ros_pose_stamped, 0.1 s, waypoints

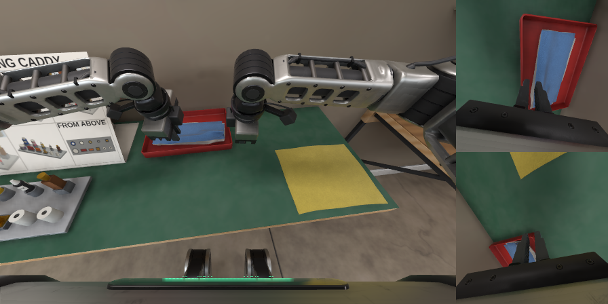R 422 -43 90, 29 -1 -96, -96 5 -29, 12. L 433 152 90, 30 -2 -95, 95 -5 30, 12. Base. Head 0 52. Camera 115 0 412, 62 0 -79, 0 -100 0
right_pose: {position: {x: 0.4221, y: -0.0426, z: 0.0904}, orientation: {x: -0.682, y: 0.717, z: -0.106, w: 0.101}}
right_gripper: {position: 0.0124}
left_pose: {position: {x: 0.4330, y: 0.1516, z: 0.0898}, orientation: {x: 0.718, y: 0.680, z: 0.103, w: 0.110}}
left_gripper: {position: 0.0122}
base: {forward: 0.0000, left: 0.0000, turn_left: 0.000}
head: {pan: 0.000, tilt: 0.907}

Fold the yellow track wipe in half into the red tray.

right_pose: {position: {x: 0.4226, y: -0.0422, z: 0.0903}, orientation: {x: -0.681, y: 0.717, z: -0.107, w: 0.104}}
left_pose: {position: {x: 0.4326, y: 0.1523, z: 0.0897}, orientation: {x: 0.718, y: 0.680, z: 0.103, w: 0.110}}
base: {forward: 0.0000, left: 0.0000, turn_left: -0.163}
head: {pan: -0.008, tilt: 0.901}
